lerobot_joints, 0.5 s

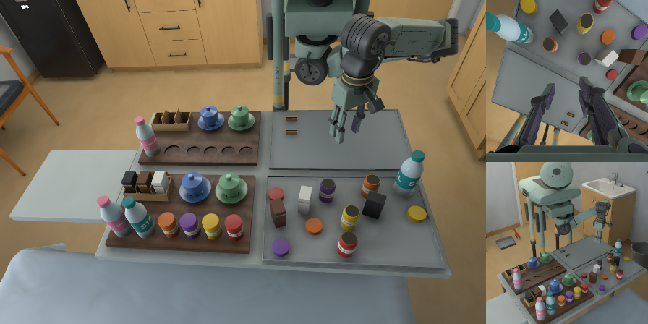R joints -74 112 58 108 57 111 -80, 591 89 222, 0 0 -100, 55 -84 0, 43. Torso joints 552. Base. Camera 1206 -3 804, -63 -19 -76, -18 98 -10
{"j1.pos": -74.5, "j2.pos": 111.8, "j3.pos": 57.7, "j4.pos": 108.1, "j5.pos": 56.9, "j6.pos": 110.7, "j7.pos": -79.7, "grip.pos": 36, "t1.pos": 552.2, "forward.pos": 0.0, "left.pos": 0.0, "turn_left.pos": 0.0}

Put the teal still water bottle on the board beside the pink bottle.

{"j1.pos": -84.0, "j2.pos": 111.8, "j3.pos": 62.5, "j4.pos": 97.2, "j5.pos": 62.8, "j6.pos": 112.1, "j7.pos": -50.6, "grip.pos": 36, "t1.pos": 553.0, "forward.pos": -0.1, "left.pos": 0.0, "turn_left.pos": 0.0}
